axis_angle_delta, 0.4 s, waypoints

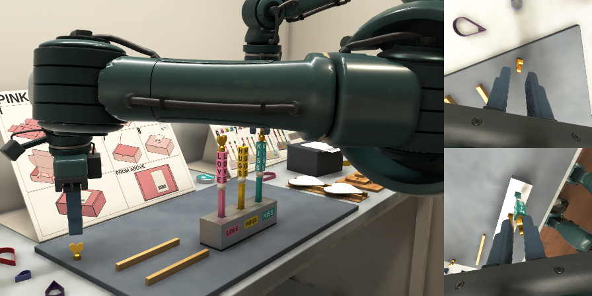R 421 -45 207, 0 0 -100, -85 -53 0, 15. L 556 272 75, 1 -1 -100, 83 -56 1, 21. Base. Camera -101 686 370, 63 -75 -22, -76 -65 1

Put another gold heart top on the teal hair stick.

right position: -0.1 0.0 -0.3; rotation: -0.01 0.01 1.00 29.0; gripper: 2.9
left position: 0.0 0.0 0.1; rotation: 0.26 -0.78 0.58 0.2
base: 0.0 0.0 0.0
